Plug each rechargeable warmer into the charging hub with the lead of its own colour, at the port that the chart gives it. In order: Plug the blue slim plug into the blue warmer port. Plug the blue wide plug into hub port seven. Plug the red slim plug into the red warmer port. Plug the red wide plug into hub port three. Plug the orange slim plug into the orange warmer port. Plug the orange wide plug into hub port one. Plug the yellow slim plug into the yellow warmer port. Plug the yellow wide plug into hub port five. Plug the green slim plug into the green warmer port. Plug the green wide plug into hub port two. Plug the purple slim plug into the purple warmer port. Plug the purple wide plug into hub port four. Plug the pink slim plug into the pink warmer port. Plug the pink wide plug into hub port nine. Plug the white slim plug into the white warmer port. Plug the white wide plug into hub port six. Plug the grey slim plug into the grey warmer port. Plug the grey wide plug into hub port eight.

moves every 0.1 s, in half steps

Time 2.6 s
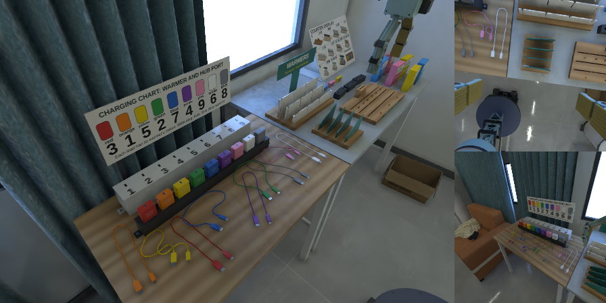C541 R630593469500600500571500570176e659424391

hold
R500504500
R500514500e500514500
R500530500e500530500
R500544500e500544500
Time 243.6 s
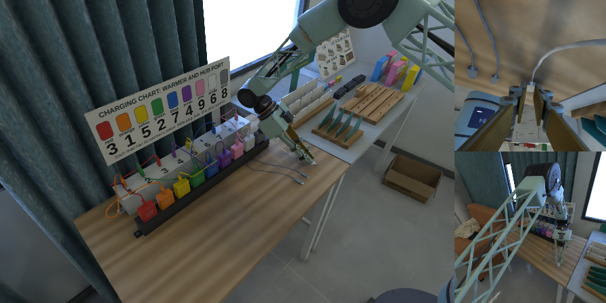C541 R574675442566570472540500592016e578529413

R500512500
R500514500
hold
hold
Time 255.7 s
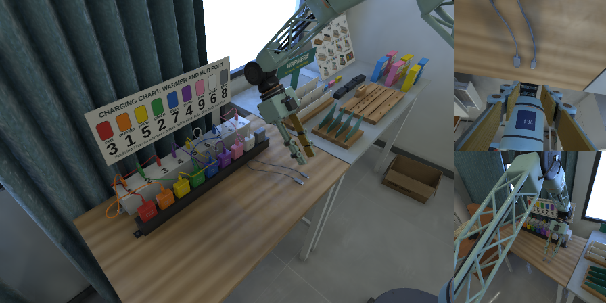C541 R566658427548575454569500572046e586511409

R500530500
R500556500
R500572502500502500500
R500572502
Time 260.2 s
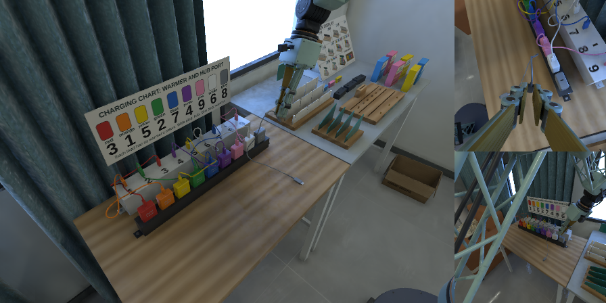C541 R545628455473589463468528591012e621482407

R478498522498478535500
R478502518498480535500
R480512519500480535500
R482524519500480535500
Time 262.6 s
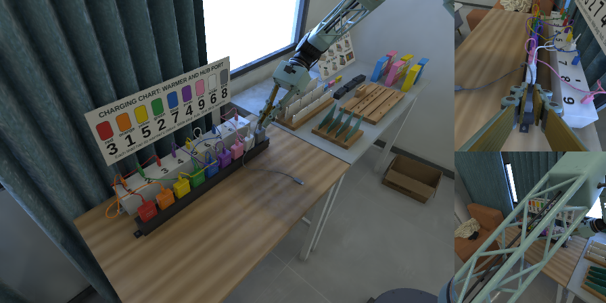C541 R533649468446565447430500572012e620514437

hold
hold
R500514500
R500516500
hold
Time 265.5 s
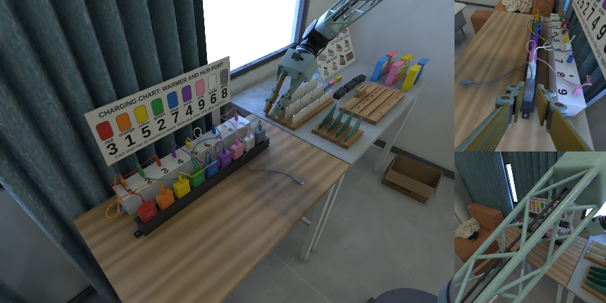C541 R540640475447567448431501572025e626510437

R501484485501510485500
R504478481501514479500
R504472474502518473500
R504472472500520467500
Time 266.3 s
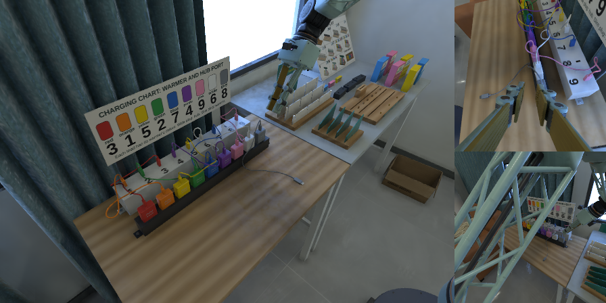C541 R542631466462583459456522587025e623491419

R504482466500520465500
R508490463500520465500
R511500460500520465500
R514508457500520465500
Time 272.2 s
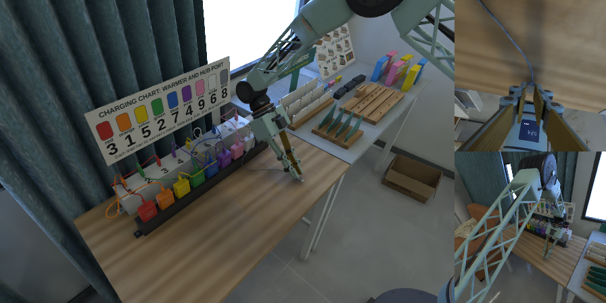C541 R558671421546575453567504574016e579520408

R491422533501482529500
R489418542499478529500
R485420549499478531500
R486420551499478531500
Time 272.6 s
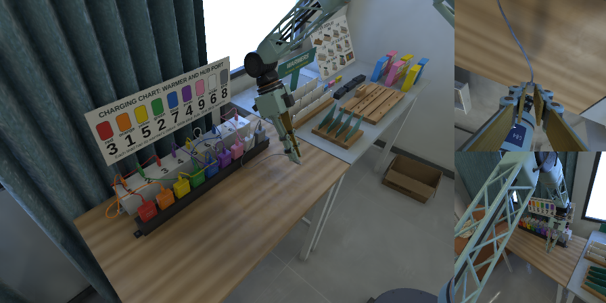C541 R556654429536584460553517583016e590503404

R486420551499478531500
R487422550502478533500
R487422550502478533500
R487422550502478533500
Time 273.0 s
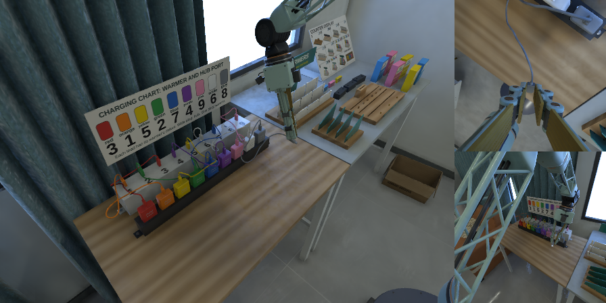C541 R553638439522591464534527590016e601491402

R486426553500478533500
R484434553500478533500
R478444555500478533500
R472456556500478533500
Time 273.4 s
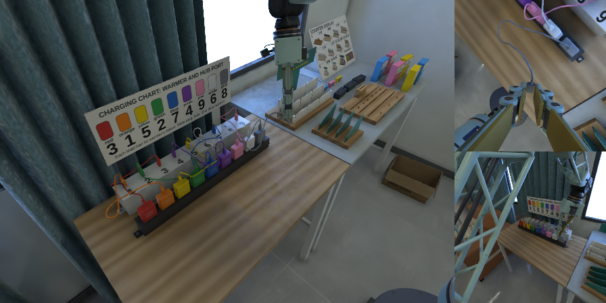C541 R549624450506594467512533594016e611484402

R471468558500478533500
R469474561502480533500
R467476561502480534500
R467476559500478535500
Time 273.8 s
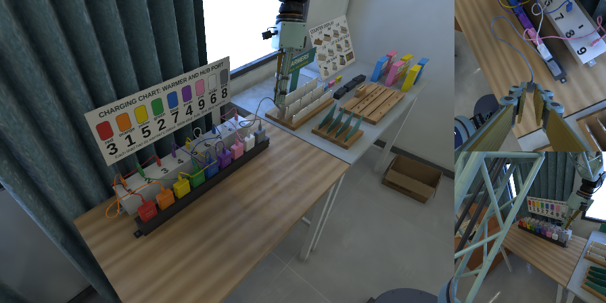C541 R543618462491594466489533594016e615485407

R465480560500478535500
R465482560500480535500
R462486556500480535500
R454496548501480537500
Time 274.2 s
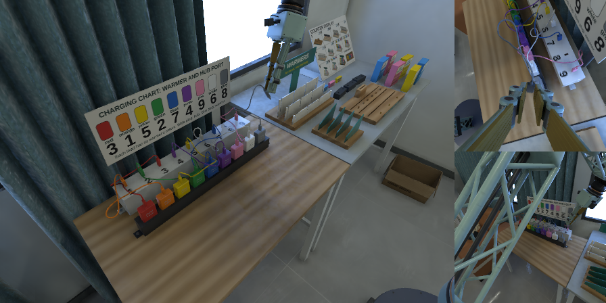C541 R537614473478591464470529591016e618491416

R442510534501480537500
R431524523501480537500
R421536515500480535500
R416544510498480535500
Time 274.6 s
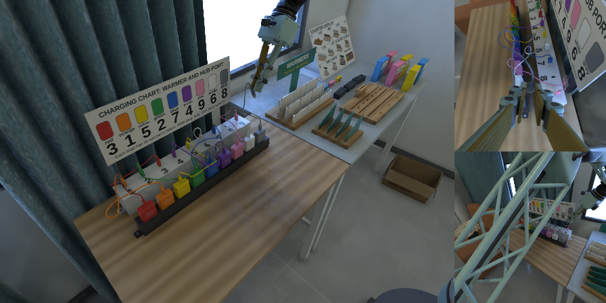C541 R522617480462583458447518583016e615502424

R415546506498480535500
R421554505500484533500
R426566501499486529500
R436578499499490523500
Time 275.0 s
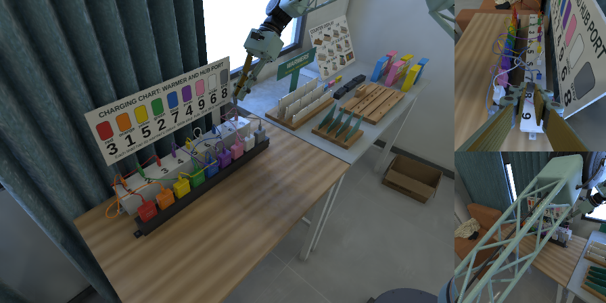C541 R508625481454575452434508575016e607519432

R448584498500494516500
R465580498501500512500
R477570499500502508500
R487554499
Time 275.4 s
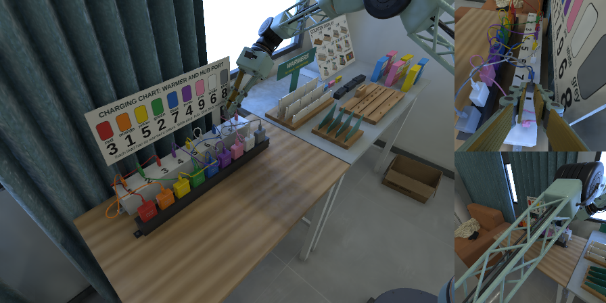C541 R498642481449569449430501571016e602532437

R495538497
R500522498
R500510500
R500504500
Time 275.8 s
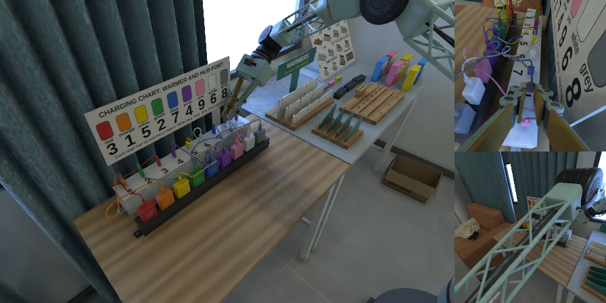C541 R498648481448569450431500572016e601535438

hold
hold
hold
R500506500
R500510500
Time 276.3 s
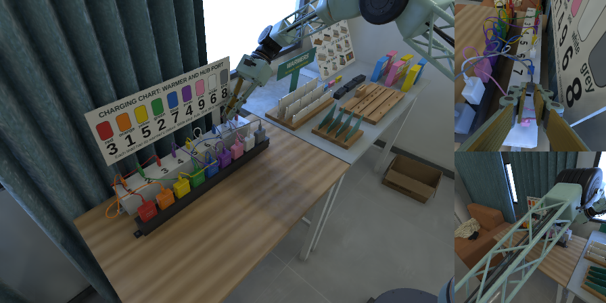C541 R498648481448569450431500572016e601535438

R500516502
R502516501
R502516500
R500514498
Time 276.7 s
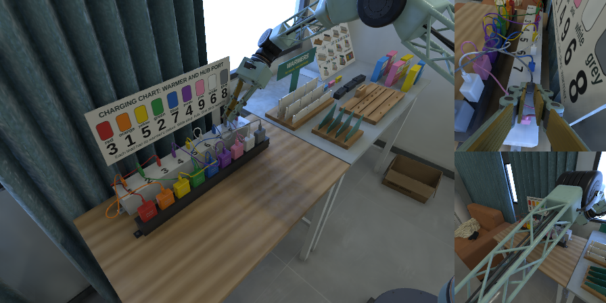C541 R498651481448569449430500572016e601537439

R500516500
R500518500
hold
hold
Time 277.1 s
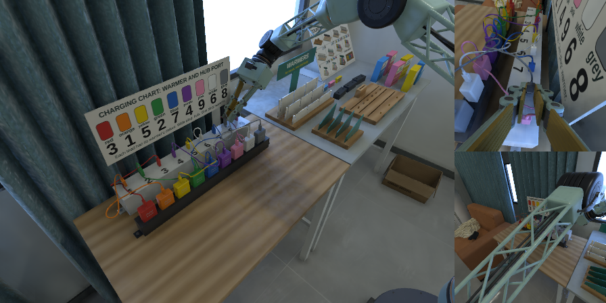C541 R498651481447568449430500572016e601538439

R498514499
R498508499
R500504498
R499500496
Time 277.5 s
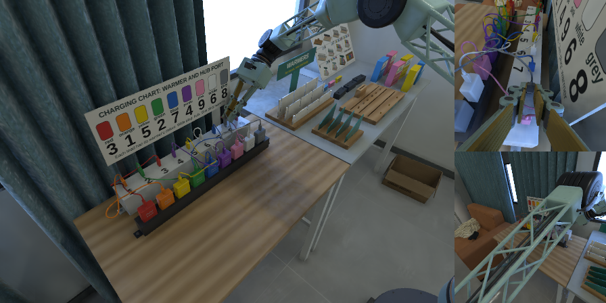C541 R498651481448569449430500572016e601537439

R499504496
R500510498
R500514498
R500514498
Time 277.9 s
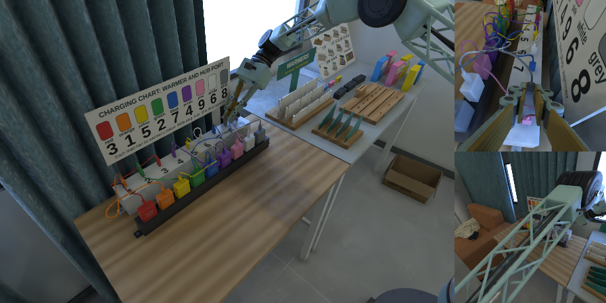C541 R498652481448569449430500572016e601537439

hold
hold
R498516499
R498520499
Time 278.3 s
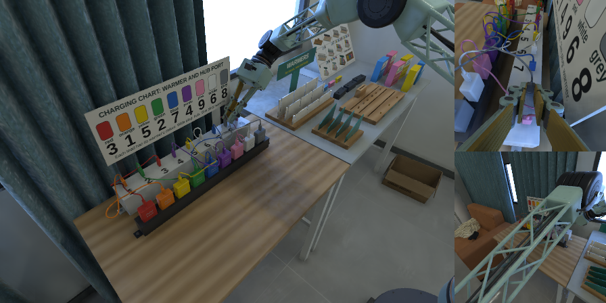C541 R498652481448569449430500572016e601537439

R498524499
R498526499
R500520498
hold
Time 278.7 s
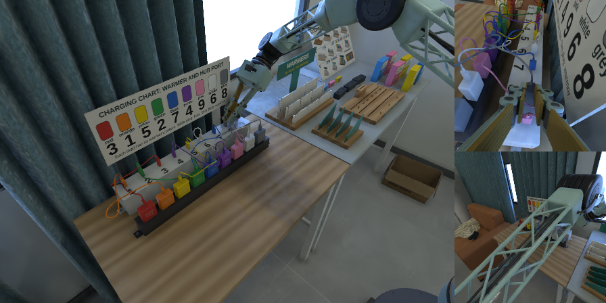C541 R498653481447568449430500571016e601539440

hold
R498516499
R498510499
R500506498
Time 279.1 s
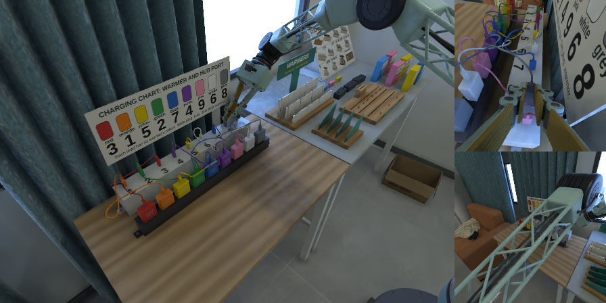C541 R498653481448568449430500572016e601538439

R500502498501500498513
hold
hold
hold
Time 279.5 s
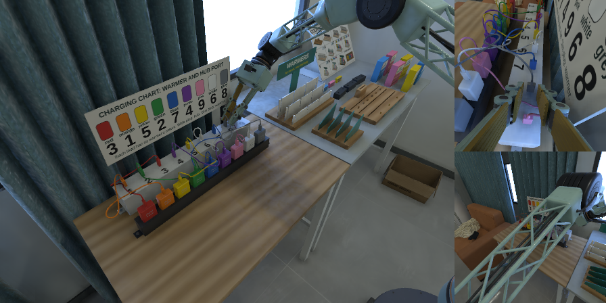C541 R498654480448569449430500572029e601538439

R500498502
R503492505
R511484512
R524468523
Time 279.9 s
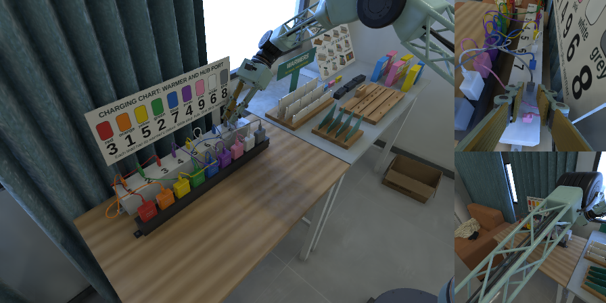C541 R499652482448569449430500572029e601537439

R535456533
R532456531
R524468523
R511486510
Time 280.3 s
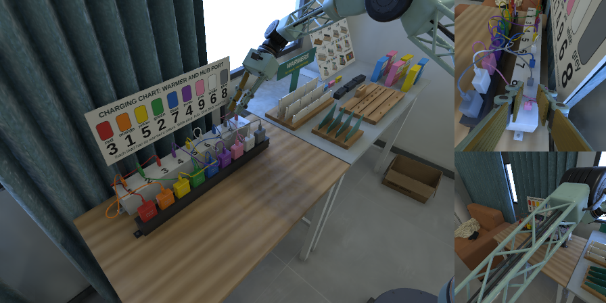C541 R505645487448569450431500572029e606534441

hold
hold
R500500500500500500500
R502496500
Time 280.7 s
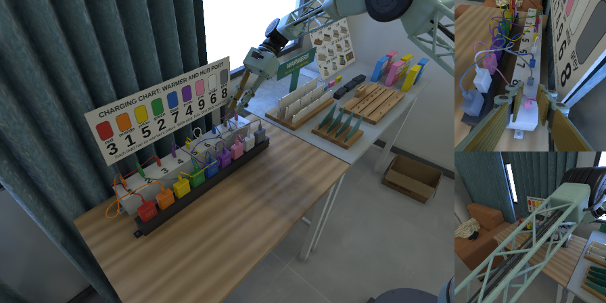C541 R505644488448569449430500572029e606534441

R506488499
R510476498
R519454493502502500500
R527436485501504498531
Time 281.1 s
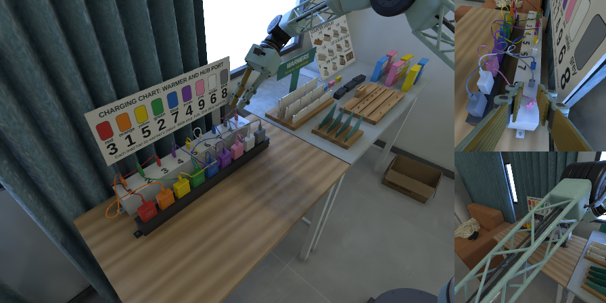C541 R507639487448569450431500572029e608529439

R530426470502508491500
R527430457503512485500
R517440436505516478500
R515448424508520473500
